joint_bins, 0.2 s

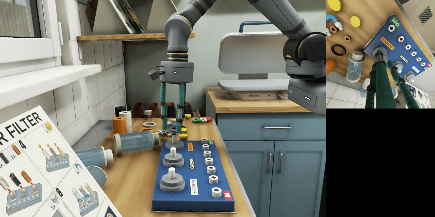R joints -42 40 34 102 -6 47 81, 571 147 952, 6 7 -100, -99 9 -5, 44. Torso joints 793. Base. Camera 545 945 1207, 7 -97 -24, -100 -7 -3

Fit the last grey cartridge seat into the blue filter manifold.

129 127 131 127 129 128 127 68 128 128 128 128
